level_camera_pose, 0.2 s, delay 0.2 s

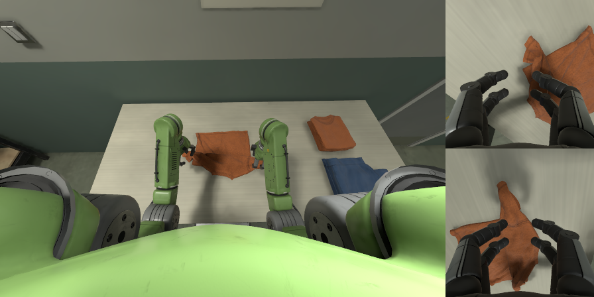R 173 676 282, 0 100 1, -14 1 -99, 40, tips 18 -28 147, 18 28 147, -18 28 147, -18 -28 147. L -188 676 300, 0 100 0, 61 0 80, 40, tips 18 28 146, 18 -28 147, -18 -28 147, -18 28 146. Base. Head 0 63. Camera 805, 0 89 45, 100 0 0
R543669321500600501486501401040t500500500i500500500m500500500r500500500 L453669325500600500561500580040t500500500i500500500m500500500r500500500 B500500500 E500500

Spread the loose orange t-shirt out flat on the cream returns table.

R540670314500600501510501400040 L455670320499600500551500586040
